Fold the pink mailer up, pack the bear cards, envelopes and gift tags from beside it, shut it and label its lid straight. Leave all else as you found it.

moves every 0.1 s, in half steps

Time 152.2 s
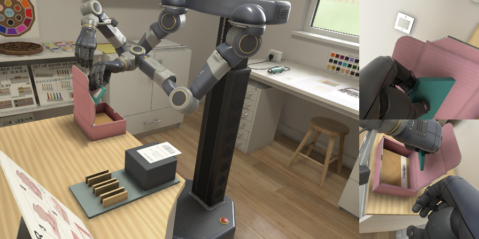C525 R413592557493600498516499401021t515529624i521565625m504565625r488565622l473568609e447598616 L432603511485567427574556536004t516463625i520443626m504445625r487448621l472448609e516603506

L520582514485500524500
L506556500490502516500
L496544493493500510500t500478491i500515494r501501500
L493542493494500509500
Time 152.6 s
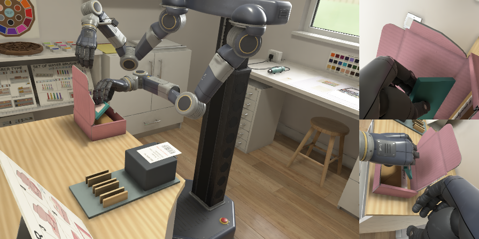C525 R414592557493600498516500401021t515529624i521565625m504565625r488565622l473568609e447598616 L433617512476557421565569530004t516463625i520443626m504445625r488448621l472448609e521607507

L493542493494500509500
L494540494494500509500
L499524496496500507500
hold
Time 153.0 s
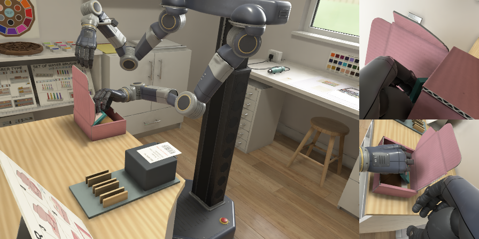C525 R413592557493600498516499401021t515529624i521565625m504565625r488565622l473568609e447598616 L431625510473552419561575527004t516463625i520443626m504445625r488447621l472448609e521607508

L503500500
hold
Lt500482494i500512496m501504498r500502499
L501496499503500494500t500493498i500505498m500502499r500501500
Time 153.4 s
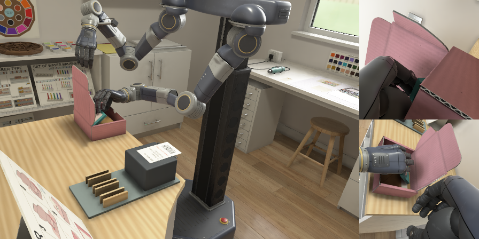C525 R413592557493600498516499401021t515529624i521565625m504565625r488565622l473568609e447598616 L431625510473552419561574528005t516464625i521443626m504445625r488447621l472448609e521607508

L499494496507500490500t500501500i500499500m500499500r500499500l500499500
L496496496511500486500t500502500i499498500m500498500r500498500l500498500
L496498496514500480500t500502500i499497500m500497500r500496500l500496500
L496498496517500477500t500503500i500496500m500496500r500495500l500495500
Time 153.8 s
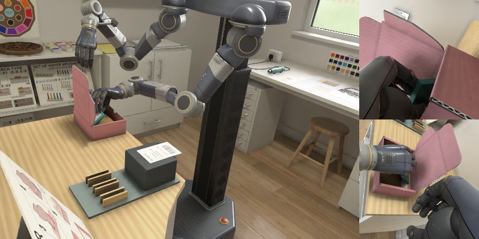C525 R413592557493600498516499401021t515529624i521565625m504565625r488565622l473568609e447598616 L430625510481562424570563534010t516467625i520440626m504442625r488444622l472445609e521607508

L496500496518500476500t500509499i500490499m500489500r500487500l500487500
L496502496518500476500t499510499i501490499m500488500r500490500l500485500
L500504497518500476500r500491500e483488494
L509502506520500477500r500494500l500493500
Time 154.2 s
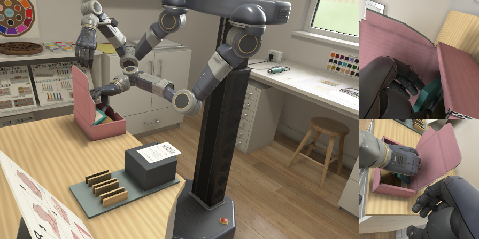C525 R413592557493600498516499401021t515529624i521565625m504565625r488565622l473568609e447598616 L430626510494575434580543542032t515476624i521430625m504430625r488432622l472430609e518605507

L518498513518500479500l500496500
L520496514513500482500
L517494511508500489500
L514492508506500494500
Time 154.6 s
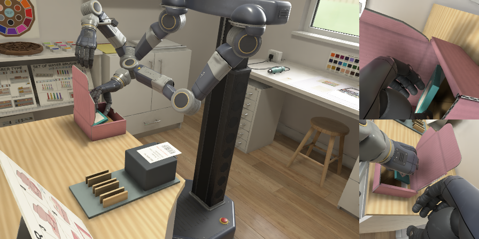C525 R413592557493600498516499401021t515529624i521565625m504565625r488565622l473568609e447598616 L434626513503581441585529545033t515477624i521429625m504429625r488429622l472427609e517604508

L513490507
L520476511
L526458514
L525434503503504500500
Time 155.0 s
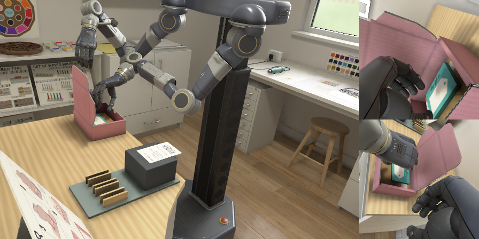C525 R413592557493600498516499401021t515529624i521565625m504565625r488565622l473568609e447598616 L438619515503581442585528544033t515477624i521429625m504429625r488429622l472427609e517605508

L524418487510512501500
L535432467521524501500
L549454453528534500500
L558466447533538501500
